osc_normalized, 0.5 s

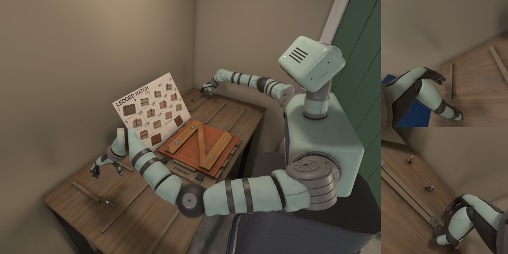R 578 -631 29, 3 -1 -100, 97 -24 3, 21, tips 14 16 91, 14 63 92, 5 37 62. L 740 240 108, 1 0 -100, -93 -37 -1, 74, tips 12 4 104, 18 -82 105, 3 -83 105. Base. Camera 299 632 713, 23 -76 -60, -95 -30 1

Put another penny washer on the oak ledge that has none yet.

[0.002, 0.005, -0.132, 0.000, 0.000, 0.000, 0.48, 0.000, 0.000, 0.000, 0.000, 0.000, 0.000, 0.000, 0.000, 0.000, 0.000, 0.000, 0.000, 0.000, 0.000, 0.000, -0.84, 0.000, 0.000, 0.000, 0.000, 0.000, 0.000, 0.000, 0.000, 0.000, 0.000, 0.000, 0.000]
